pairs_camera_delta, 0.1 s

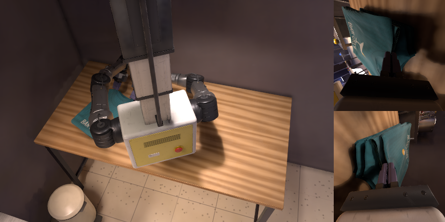R -209 -84 1787, -51 86 -8, -30 -27 -92, 2. L -326 -153 1845, -37 90 24, 46 -4 89, 2. Base. Camera 1450, -6 -61 -79

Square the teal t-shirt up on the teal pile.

R: position x=+3 y=-5 z=+2 rotation rx=-0.1 ry=+0.0 rz=-0.2 grip=+1 | L: position x=+2 y=-5 z=+1 rotation rx=+0.0 ry=+0.0 rz=+0.1 grip=+1 | base forward=+0 left=+0 turn_left=+0.0
